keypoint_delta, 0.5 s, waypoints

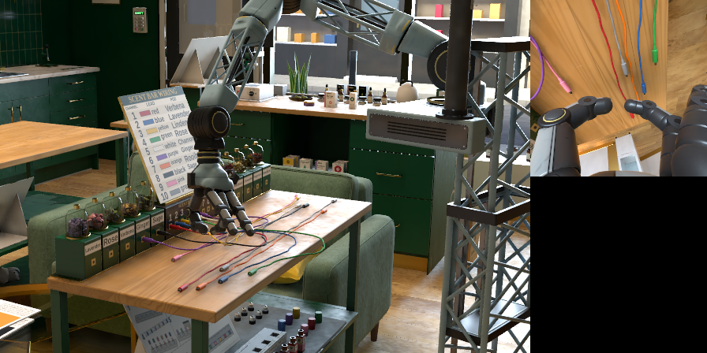R -131 592 1964, 2 97 -23, 69 -18 -70, 17, tips 0 -22 158, 30 120 161, 0 19 160, -30 124 157. Base. Camera 1569, 0 22 98, 100 -2 0

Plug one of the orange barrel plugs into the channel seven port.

R505527368487497497494506519t500501500i500505495m500500500r500500500 B500500500
